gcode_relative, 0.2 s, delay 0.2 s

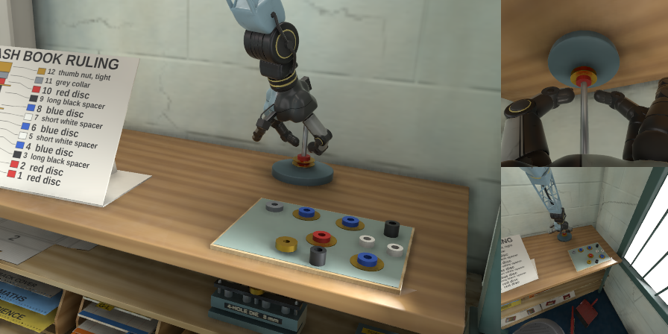R 852 -310 71, 50 -2 -87, 10 99 4, 32, tips 0 -29 158, 30 125 157, 0 26 160, -30 124 157. Base. Camera -73 -927 385, 73 61 -32, 65 -76 5

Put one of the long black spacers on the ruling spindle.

G91 G1 X0.6 Y0.6 Z29.8 A1.3 B7.8 C0.2 S32.3
